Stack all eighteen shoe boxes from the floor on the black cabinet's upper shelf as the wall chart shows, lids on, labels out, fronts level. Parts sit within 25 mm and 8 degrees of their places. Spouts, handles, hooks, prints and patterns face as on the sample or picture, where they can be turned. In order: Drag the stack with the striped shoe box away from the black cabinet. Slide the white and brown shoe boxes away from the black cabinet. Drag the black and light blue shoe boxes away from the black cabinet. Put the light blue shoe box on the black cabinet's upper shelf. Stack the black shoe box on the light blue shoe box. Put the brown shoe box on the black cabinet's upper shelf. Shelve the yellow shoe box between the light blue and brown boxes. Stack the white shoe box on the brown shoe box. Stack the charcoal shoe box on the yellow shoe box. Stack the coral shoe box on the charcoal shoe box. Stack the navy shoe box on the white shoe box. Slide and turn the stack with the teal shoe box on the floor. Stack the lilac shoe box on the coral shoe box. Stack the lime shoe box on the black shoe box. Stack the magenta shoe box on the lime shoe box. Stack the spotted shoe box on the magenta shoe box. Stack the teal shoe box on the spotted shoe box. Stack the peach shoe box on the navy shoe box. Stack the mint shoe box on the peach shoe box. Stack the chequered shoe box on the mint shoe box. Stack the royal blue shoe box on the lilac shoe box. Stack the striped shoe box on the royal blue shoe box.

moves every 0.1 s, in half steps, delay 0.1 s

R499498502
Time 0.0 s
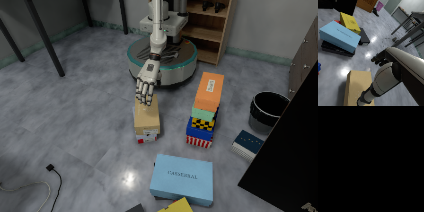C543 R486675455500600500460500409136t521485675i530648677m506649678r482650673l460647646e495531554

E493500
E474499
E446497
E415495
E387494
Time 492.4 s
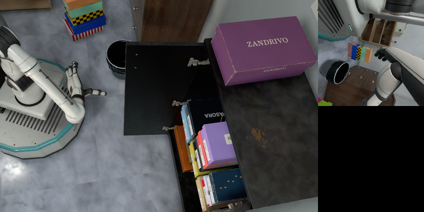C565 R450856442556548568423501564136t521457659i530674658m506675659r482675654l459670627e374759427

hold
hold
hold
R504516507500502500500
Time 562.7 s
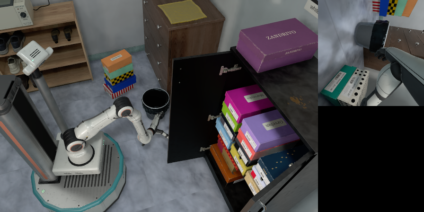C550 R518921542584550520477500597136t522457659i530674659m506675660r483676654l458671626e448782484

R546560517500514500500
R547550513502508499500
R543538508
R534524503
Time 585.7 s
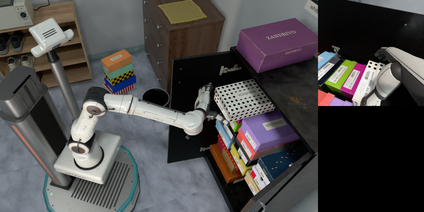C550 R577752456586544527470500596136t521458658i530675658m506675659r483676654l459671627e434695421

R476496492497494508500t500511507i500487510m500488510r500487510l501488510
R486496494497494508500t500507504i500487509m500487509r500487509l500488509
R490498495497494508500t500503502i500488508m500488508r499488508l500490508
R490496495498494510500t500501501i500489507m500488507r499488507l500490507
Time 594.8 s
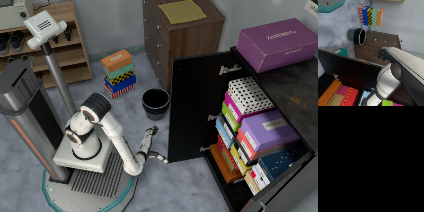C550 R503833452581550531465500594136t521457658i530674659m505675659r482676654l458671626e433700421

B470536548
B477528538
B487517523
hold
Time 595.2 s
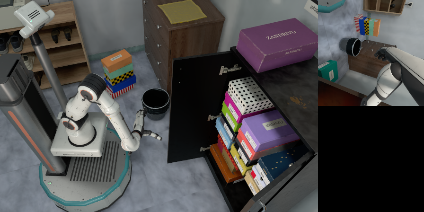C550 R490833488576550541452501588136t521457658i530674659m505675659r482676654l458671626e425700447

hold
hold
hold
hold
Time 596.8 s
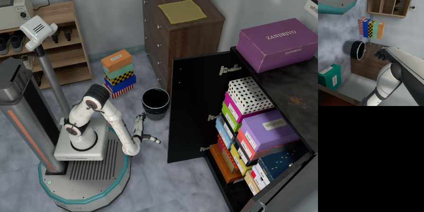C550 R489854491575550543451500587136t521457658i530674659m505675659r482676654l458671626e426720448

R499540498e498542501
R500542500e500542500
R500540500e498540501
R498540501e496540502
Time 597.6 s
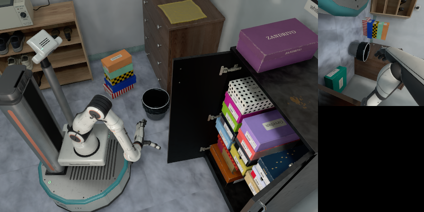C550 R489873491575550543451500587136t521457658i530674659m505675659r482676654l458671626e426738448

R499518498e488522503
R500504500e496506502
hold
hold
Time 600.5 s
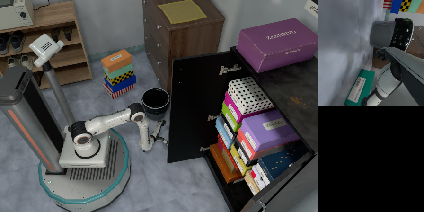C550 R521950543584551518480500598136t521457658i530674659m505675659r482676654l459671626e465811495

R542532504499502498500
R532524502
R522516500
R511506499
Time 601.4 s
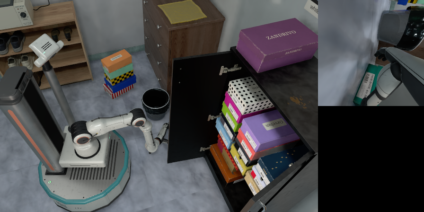C550 R532959543585550515482500598136t521457658i530674659m505675659r482676654l458671626e465821494

R520508504501498502500
R527504505
R531498505
R531498505
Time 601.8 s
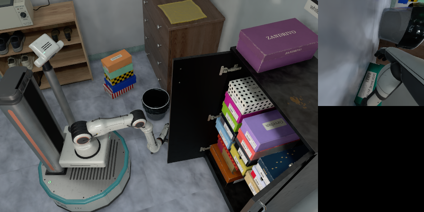C550 R536961544585550516481500598136t521457658i530674659m505675659r482676654l459671626e466824493

R531498505
R529496504
R524496504
R521496503
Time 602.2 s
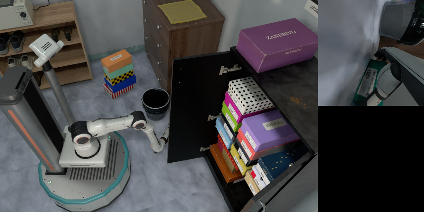C550 R543961545585550516481500598136t521457658i530674659m505675659r482676654l458671626e466826493

R520498504t500502503i500496503m500497503r500497503l500501500
R512498503t500510506i500494505m500494505r500492507l501496505
R507498501t500511507m500494505r500495505l502492508
R504498500t500503501i500495504m500494504r500495504l501491508
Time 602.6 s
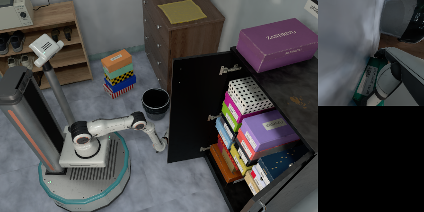C550 R546961546585550516481500598136t521463662i530670662m505671663r482671659l459669629e466827492

Rt500494496i500497502m500498501r500499500l501496504
R503496501t500498499r500498501l500497503
R503498501t500502502i500499501m500499500l500499501
R505498502i500498500
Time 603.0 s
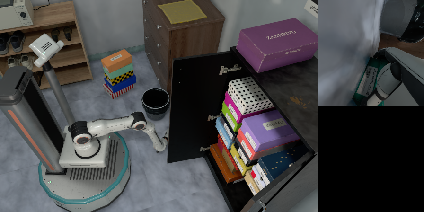C550 R547961546585550516481500598136t522462663i530666665m505668665r482669660l460662635e466827492

R507498501t500505502i500497501m500497501
Rt500506502i500496502m500497502r500499501
Rt500506503l500498501
Rt500507503i500496503m500497502r500498501l499497502
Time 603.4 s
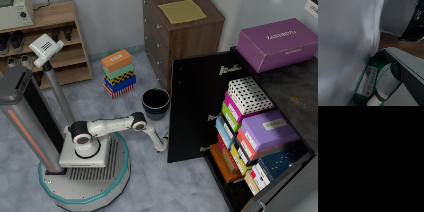C550 R548961546585550516481500598136t522468665i529662667m505664667r482669660l461659637e466828492

R505496502t500508503i500495503m500496502r500497501l499498502
R512496503t500509503i500494503m500496502
R512496501499500498500t499510503i500493503m500496502
Ri500493503m500497502l500499500
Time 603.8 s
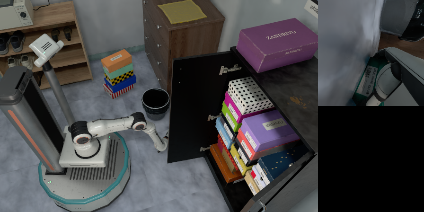C550 R550961547585550516481500598136t523471666i530661668m505661669r482668660l460654641e466828492

R500498500t499507503i500495503m500498502
Rt498502501i500496502m500499501r500499500
Rt497500500r500498501l500504497
Rt498510503i500490504m500495501r500497501
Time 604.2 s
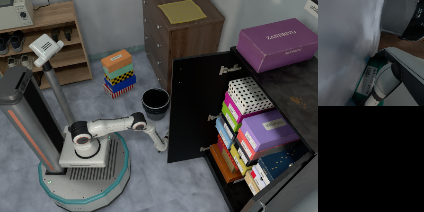C550 R550960547585550516481500598136t523472667i530661669m505661670r482668660l460650644e466829492

Rt498514504i500489504
Rt499517506i500486506m500493503l500502498
Rt499516505m500492503
Rt499517505i500485506
Rt498519505
hold
R500496500t499521505i500484505m501493501r500498501l499504497
R500490500
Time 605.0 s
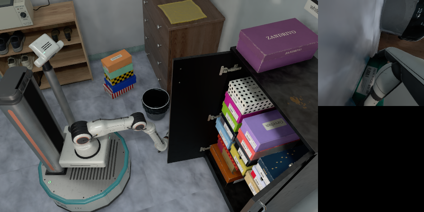C550 R550960547585550516481500598136t522474668i529660670m505659672r482666661l461649645e466829492

R500478500t498522506m501492502r500497502
R503464501
R503450501t497524506i499482506m500491502r500496502
R500440500r500496502l500503498
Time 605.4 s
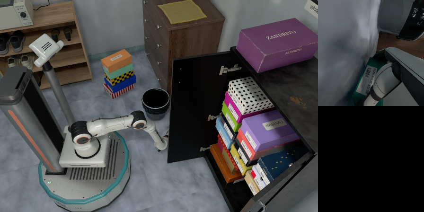C550 R550955547585550516481500598136t523474668i530660670m506659672r482665662l461648645e466824492

R492432497t498526506
R483426492
R471422485500496500500t497527506i500480506m500491501r501496502
R458418478502492499500
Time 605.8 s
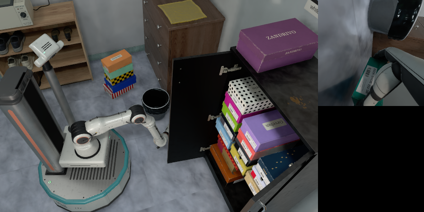C550 R547941546585550516481500598136t523475669i530660670m506659672r482665662l461648645e466810492

R450416473501490497500t496529506i500479506m500490501r501495502l499502498
R443412469499488498500
R442410466500484500500t496531507r500494503l499503498
R438412463502482499500t496532507i499478507m499490502l499505497
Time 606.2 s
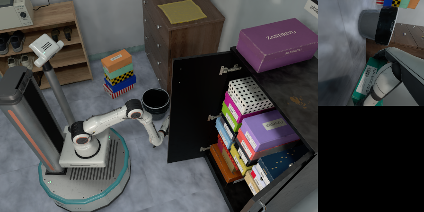C550 R535922540583550524472500596136t523475669i530660670m506659672r483665662l461646646e463790486

R437416461502480499500
R436416459499476498500t496534507m499489502r501494503
R437418457499474498500
R437422455502472499500
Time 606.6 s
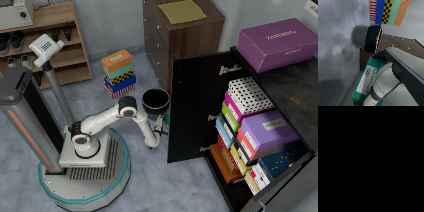C550 R521904532578550537457500590136t523475669i530660670m506659672r482665662l460650644e456771476

R433426452502470499500i500477507r501492503
R431430448500470500500
R430432445500470500500
R429436443500470500500
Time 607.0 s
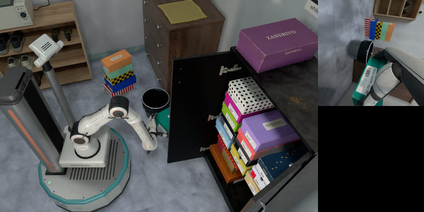C550 R505888522568549554438500578136t523475669i530660670m506659672r482665662l460650644e446758465

R430444440500470500500
R429450439500468500500
R436460435500466500500t495533506
R442468434500464500500
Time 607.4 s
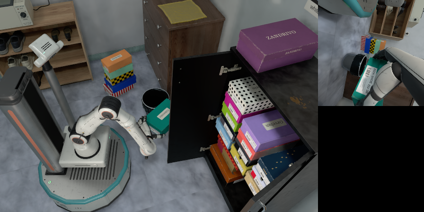C550 R489876510553549569421500561136t523475669i530660670m506659672r482665662l460650644e436749456

R455480433500462500500
R465490430500462500500
R472496427498462501500
R477498423498462501500
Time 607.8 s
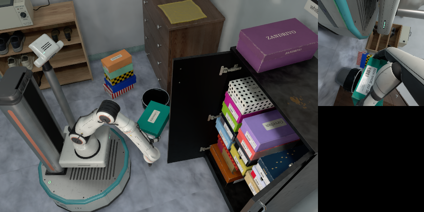C550 R478873496532549581407500537136t523475669i530660670m506659672r482665662l460650644e435750450

R478502415500462500500
R478502406500462500500t494532506r502492503
R481500403500462500500
R482500396499462498500
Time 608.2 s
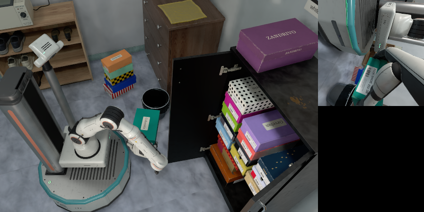C550 R472872477507549587400500508136t523475669i530660670m506659672r482665662l460650644e440755444

R483502399497466499500
R486502405498470501500
R488500419500474500500
R492500442500482500500
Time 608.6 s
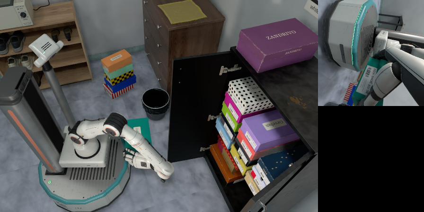C550 R468873456485549586401500483136t522475669i530660670m506659672r483665662l460650644e444761438

R495500467498490501500
R498500486
hold
hold
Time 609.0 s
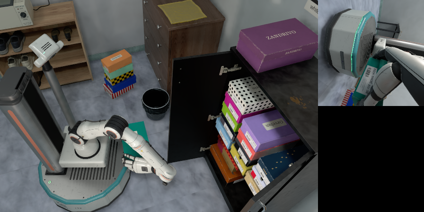C550 R467873450480550584403499477136t522475669i530660670m506659672r483665662l460650644e445763436

R500498500
R500494500
R500484500e500486500
R500472500e502474499
R500462500t494531506m499490501r502491504e502462499
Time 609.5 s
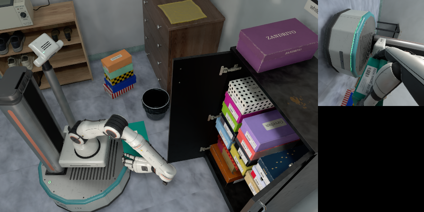C550 R467871450480550584403499477136t522475669i530660670m506659672r483665662l460650644e445762436

R498454501e500456500
R498442501e496450502
R500444500e496452502
R499452498e500456500
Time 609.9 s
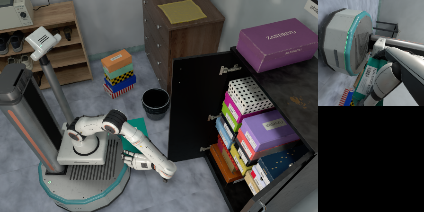C550 R467860450480550584403500477136t522475669i530660670m506659672r483665662l460650644e444753436

R498458501e502460499
R498458501e502460499
R498456501e502458499
R500454500t495531506r501490504e500456500
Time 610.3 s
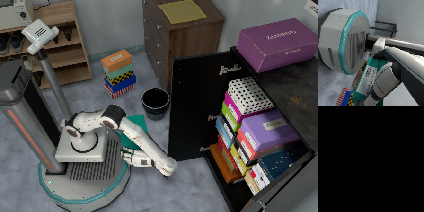C550 R467850450480550584403499477136t522475669i530660670m506659672r483665662l460650644e444743436

R500456500e500458500
R497458499e502460499
R497458499e502460499
R498458501e500460500
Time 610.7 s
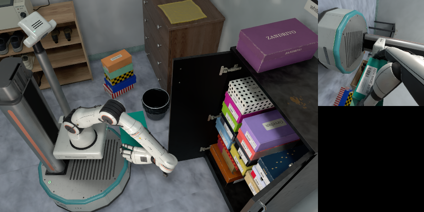C550 R467841449480550584403499477136t522475669i530660670m506659672r483665662l460650644e444733436

R500458500502500499500e500460500
R500460500e502462499
R498466501e504464498
R498476501e505472497
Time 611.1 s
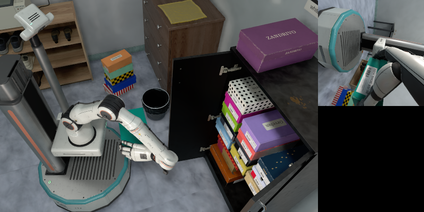C550 R467833449480550584403500477136t522475669i530660670m506659672r483665662l460650644e444725436

hold
hold
hold
Rt496531506r502489505
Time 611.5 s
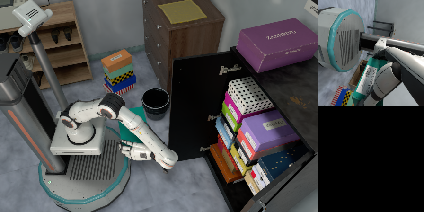C550 R467831450480550584403500477136t522475669i530660670m506659672r483665663l460650644e445721436

hold
hold
B504494494
B512484482
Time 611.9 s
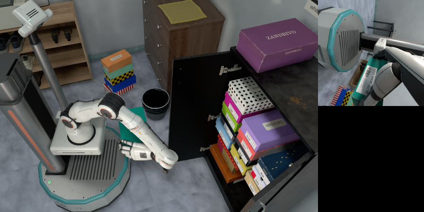C550 R467831449480550584403500477136t522475669i530659670m506659672r483665663l460650644e445721436

Rr502488505 B521472469
B528462459
B532456452
B533454450
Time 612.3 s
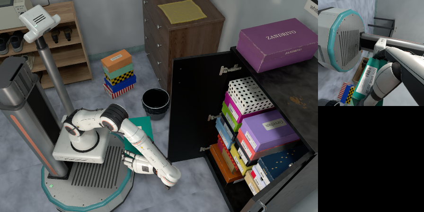C550 R474831426489550586401500487136t523475669i530659670m506659672r483664663l460650644e450721418

B532455452
R498496501 B529460456
B523468465
B515480477
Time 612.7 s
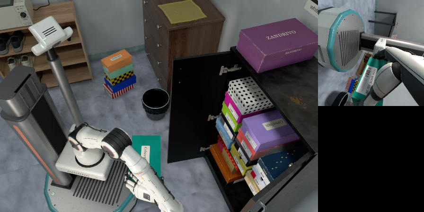C550 R480831392501550587400500501136t523475669i530659670m506659672r483664663l460650644e456721387

B506492490
hold
Rt494531506r502488505
hold
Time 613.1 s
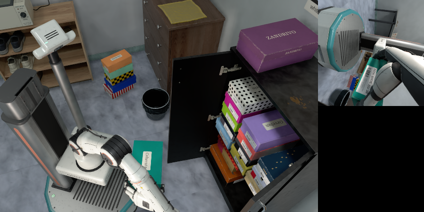C550 R481830385504550587400500504136t523475669i530659670m506659672r483664663l460650644e456721378

hold
R510486505500506500500
R522470513500512500500
R535450520500520500500
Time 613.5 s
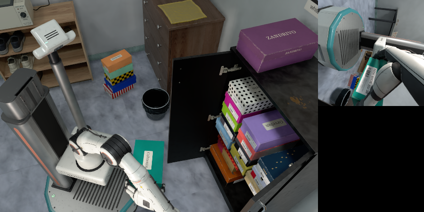C550 R483829386506550586400500507136t523475669i530659670m506659672r483664663l460650644e456720379

R547438523502526499500
R555428524502530499500
R562422523504534499500
R564420522504534499500
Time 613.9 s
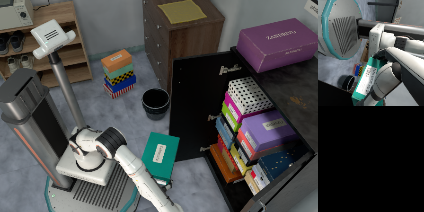C550 R494815391523552582404500527136t523475669i530659670m506659672r483664663l460650644e451714383

R564416522503534497500
R558416527505532496500
R553414534506530498500
R546414544506526498500
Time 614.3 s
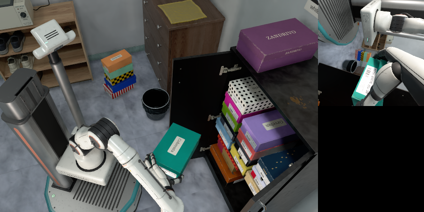C550 R509797396543551574414500550136t523475669i530659670m506658672r483664663l460650644e445706388

R537414555505524496500
R528414563505522496500
R522414565505522496500
R519412565506522495500t493531506r503487505
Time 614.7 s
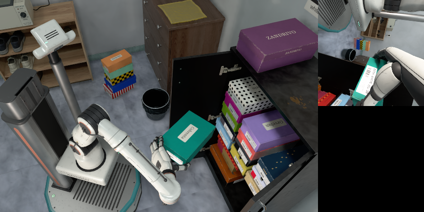C550 R518779407556551565424500565136t523475669i530659670m506659672r483664663l460650644e435697399

R517410565506520495500
R514408565505520496500
R513408560505522496500
R510404557505522496500
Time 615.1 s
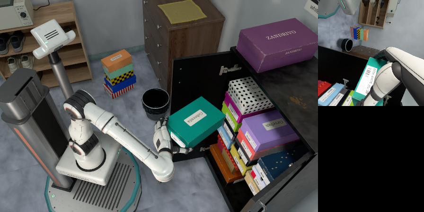C550 R522760421568549555437501577136t523475669i530659671m506658672r483664663l460650644e421690411

R507400554505522496500
R505400551503524495500
R501400547503524495500
R498402541503522495500
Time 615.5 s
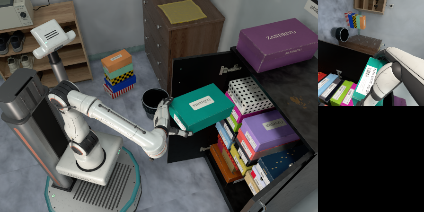C550 R525739432578547542452501588136t523475669i530659671m506658672r483664663l460650644e404688422

R496412532505520496500
R495428525505516496500
R495450515503510495500
R497472508502504496500
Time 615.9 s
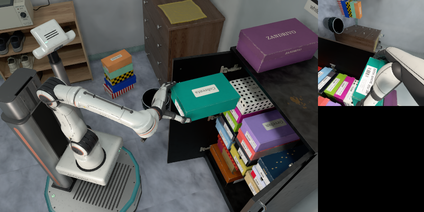C550 R524722438584545531465500594136t522475669i530659671m506658672r483664663l460650644e391688428

hold
hold
hold
R506498500502500496500
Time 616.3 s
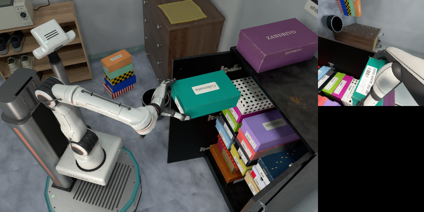C550 R524720439584544530466500594136t523475669i530659671m506658672r483664663l460650644e389689429

R512498505502502496500
R523500509
R533500514502504496500
R546502516
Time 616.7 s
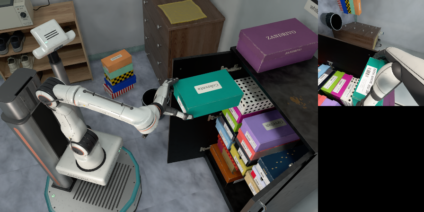C550 R528720440585543529467500595136t523475669i530659671m506658672r483664663l460650644e390689428

R551502516
R557504517
R561506519
R564506519
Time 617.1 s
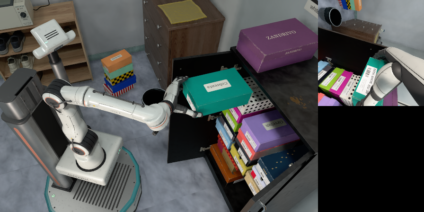C550 R540721444586543529468500595136t523475669i530659671m506658672r483664663l460650644e397688424

R564506519
R561506519
R561506519
R563504517502502496500
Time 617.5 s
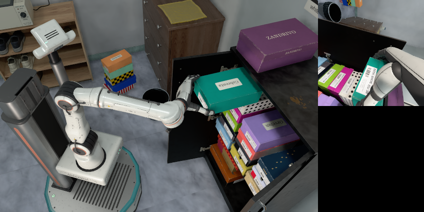C550 R555723448586543529468500595136t523475669i530659671m506658672r483664663l460650644e410688421

R563504517
R561504519
R558504518
R554504517
